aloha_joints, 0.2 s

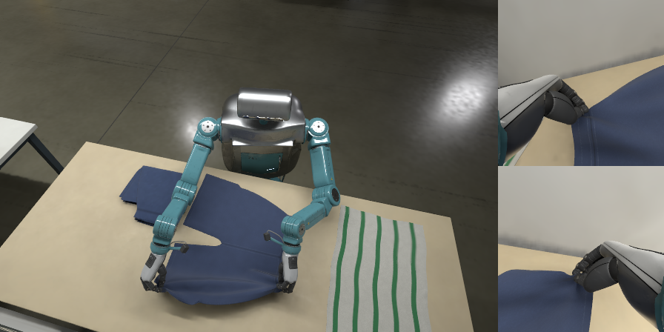R joints 77 19 -9 72 4 -85 45, 764 -364 922, 32 16 -93, 73 -67 13, 0, tips 15 46 121, 23 54 125, 4 53 123. L joints 82 9 -46 75 21 -78 63, 746 52 892, 24 -30 -92, -95 -27 -16, 0, tips 11 -53 119, 19 -50 123, 2 -58 126. Torso joints 146. Base. Camera 1015 -61 1951, -60 0 -80, -1 100 1
[1.439, 0.151, -0.797, 1.308, 0.363, -1.355, 1.104, 0.00, 0.011, -0.053, 0.119, 0.019, -0.050, 0.123, 0.002, -0.058, 0.126, 1.352, 0.330, -0.151, 1.248, 0.076, -1.485, 0.778, 0.00, 0.015, 0.046, 0.121, 0.023, 0.054, 0.125, 0.004, 0.053, 0.123, 0.146, 0.000, 0.000, 0.000]

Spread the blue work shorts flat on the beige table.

[1.433, 0.189, -0.811, 1.400, 0.359, -1.380, 1.140, 0.00, 0.019, -0.068, 0.111, 0.020, -0.038, 0.116, 0.004, -0.046, 0.120, 1.334, 0.343, -0.138, 1.371, 0.081, -1.556, 0.784, 0.00, 0.019, 0.067, 0.110, 0.020, 0.036, 0.117, 0.004, 0.047, 0.120, 0.146, 0.000, 0.000, 0.000]
